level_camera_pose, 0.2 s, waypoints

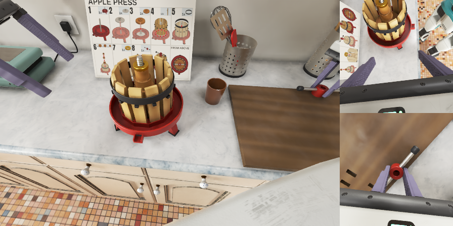R 571 407 443, 0 100 -1, -42 1 91, 38. L -273 230 316, 50 86 1, 3 0 -100, 128. Base. Head -19 51. Camera 448, 0 78 63, 100 0 0
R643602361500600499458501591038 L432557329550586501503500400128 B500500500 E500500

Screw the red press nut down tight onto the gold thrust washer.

R642595361500600499458500591000 E499500
